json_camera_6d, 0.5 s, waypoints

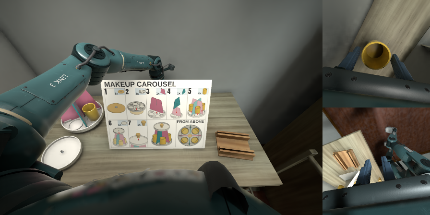R 450 177 303, -25 64 73, -8 74 -67, 25. L 15 -73 769, 25 58 78, 33 70 -63, 74. Base. Head 19 48. Camera 584, 0 -67 -74
{"right": {"position": [0.450, 0.177, 0.303], "rotation": [0.964, 0.226, 0.139, -0.076, 0.738, -0.671], "gripper": 0.025}, "left": {"position": [0.015, -0.073, 0.769], "rotation": [0.909, -0.416, 0.016, 0.333, 0.703, -0.629], "gripper": 0.074}, "base": [0.000, 0.000, 0.000], "head": [0.331, 0.838]}

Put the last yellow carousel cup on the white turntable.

{"right": {"position": [0.450, 0.177, 0.302], "rotation": [0.964, 0.226, 0.139, -0.076, 0.738, -0.670], "gripper": 0.025}, "left": {"position": [0.015, -0.074, 0.769], "rotation": [0.909, -0.417, 0.017, 0.334, 0.703, -0.628], "gripper": 0.055}, "base": [0.000, 0.000, 0.000], "head": [0.333, 0.837]}
